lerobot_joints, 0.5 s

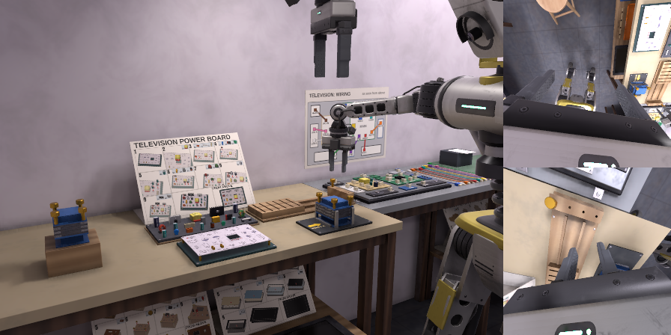R joints 98 122 -104 94 -94 83 -74, 156 -632 143, 0 1 -100, -73 68 0, 35. L joints 143 1 -122 59 -32 98 -133, 440 10 492, 0 0 -100, 0 -100 0, 110. Torso joints 459. Base. Camera 746 800 489, -18 -96 -22, -98 19 -2
{"right_j1.pos": 97.7, "right_j2.pos": 122.0, "right_j3.pos": -103.9, "right_j4.pos": 94.0, "right_j5.pos": -94.2, "right_j6.pos": 83.0, "right_j7.pos": -74.4, "right_grip.pos": 32, "left_j1.pos": 142.6, "left_j2.pos": 0.5, "left_j3.pos": -121.9, "left_j4.pos": 58.8, "left_j5.pos": -31.6, "left_j6.pos": 98.3, "left_j7.pos": -133.3, "left_grip.pos": 100, "t1.pos": 459.0, "forward.pos": 0.0, "left.pos": 0.0, "turn_left.pos": 0.0}

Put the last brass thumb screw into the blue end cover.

{"right_j1.pos": 98.1, "right_j2.pos": 113.3, "right_j3.pos": -106.5, "right_j4.pos": 67.9, "right_j5.pos": -89.7, "right_j6.pos": 80.2, "right_j7.pos": -146.0, "right_grip.pos": 32, "left_j1.pos": 142.6, "left_j2.pos": 0.3, "left_j3.pos": -121.9, "left_j4.pos": 57.9, "left_j5.pos": -31.6, "left_j6.pos": 98.9, "left_j7.pos": -133.5, "left_grip.pos": 100, "t1.pos": 455.5, "forward.pos": 0.0, "left.pos": 0.0, "turn_left.pos": 0.0}
